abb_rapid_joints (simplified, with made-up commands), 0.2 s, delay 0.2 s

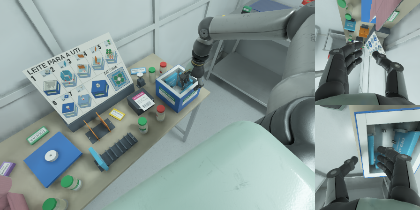R joints 98 68 -121 90 -64 3 101, 496 -481 171, 4 2 -100, 98 20 4, 47, tips 0 -33 145, 23 32 147, 0 32 147, -23 32 147. L joints 43 103 -43 101 -61 47 -49, 442 460 411, 30 -64 -70, 91 42 0, 24, tips 0 21 145, 23 -20 146, 0 -20 146, -23 -20 146. Torso joints 921. Base. Camera 115 -38 787, 48 -30 -82, -53 -85 0
T_ROB_R: MoveAbsJ [98.5,67.7,-121.5,90.5,-63.8,3.0,101.0], v10, fine, tool0;
T_ROB_R: g_MoveTo 47.1;
T_ROB_R: Set_thumb [0.0,-33.0,144.9];
T_ROB_R: Set_index [23.0,31.9,146.9];
T_ROB_R: Set_middle [0.0,31.8,146.6];
T_ROB_R: Set_ring [-23.0,32.1,146.7];
T_ROB_L: MoveAbsJ [43.3,102.5,-42.9,100.7,-60.7,47.4,-48.6], v10, fine, tool0;
T_ROB_L: g_MoveTo 23.6;
T_ROB_L: Set_thumb [0.0,21.3,144.7];
T_ROB_L: Set_index [23.0,-19.9,146.4];
T_ROB_L: Set_middle [0.0,-19.9,146.4];
T_ROB_L: Set_ring [-23.0,-19.9,146.4];
Set_torso [921.4];
Set_base [0.0,0.0,0.0];

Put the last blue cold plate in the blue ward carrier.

T_ROB_R: MoveAbsJ [100.5,64.5,-120.4,101.7,-66.5,0.0,101.9], v300, fine, tool0;
T_ROB_R: g_MoveTo 37.7;
T_ROB_R: Set_thumb [0.0,-24.8,143.9];
T_ROB_R: Set_index [23.0,25.3,146.4];
T_ROB_R: Set_middle [0.0,26.2,146.1];
T_ROB_R: Set_ring [-23.0,26.5,146.2];
T_ROB_L: MoveAbsJ [43.2,102.4,-43.3,100.6,-60.4,47.2,-48.6], v10, fine, tool0;
T_ROB_L: g_MoveTo 24.1;
T_ROB_L: Set_thumb [0.0,21.8,144.8];
T_ROB_L: Set_index [23.0,-20.3,146.5];
T_ROB_L: Set_middle [0.0,-20.3,146.5];
T_ROB_L: Set_ring [-23.0,-20.3,146.5];
Set_torso [924.3];
